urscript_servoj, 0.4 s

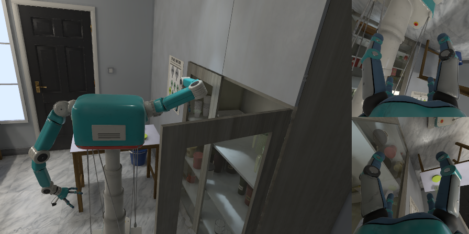R joints 58 136 -56 125 119 -76 -28, 253 -515 1326, 13 -3 -99, 79 60 9, 126, tips 0 -70 123, 70 0 123, 0 70 123, -70 0 123. L joints -19 31 -48 46 -31 40 -10, 22 282 686, 24 -68 -69, 18 73 -66, 126, tips 0 73 123, 73 0 123, 0 -73 123, -73 0 123. Torso joints 668. Base. Camera -1339 -157 1911, 91 -18 -38, -16 -98 8
servoj([1.0074, 2.3722, -0.9728, 2.1853, 2.0829, -1.3178, -0.4823]) # right
rq_move(0) # right
set_thumb([0.000, -0.070, 0.123]) # right
set_index([0.070, 0.000, 0.123]) # right
set_middle([0.000, 0.070, 0.123]) # right
set_ring([-0.070, 0.000, 0.123]) # right
servoj([-0.3322, 0.5487, -0.8378, 0.8070, -0.5399, 0.6980, -0.1741]) # left
rq_move(0) # left
set_thumb([0.000, 0.073, 0.123]) # left
set_index([0.073, 0.000, 0.123]) # left
set_middle([0.000, -0.073, 0.123]) # left
set_ring([-0.073, 0.000, 0.123]) # left
set_torso([0.668])
set_base([0.000, 0.000, 0.0000])

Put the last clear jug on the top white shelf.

servoj([1.0071, 2.3719, -0.9708, 2.1878, 2.0823, -1.3174, -0.4789]) # right
set_middle([0.000, 0.069, 0.123]) # right
servoj([-0.3297, 0.5433, -0.8364, 0.7951, -0.5391, 0.7038, -0.1784]) # left
set_base([0.124, 0.012, 0.2265])
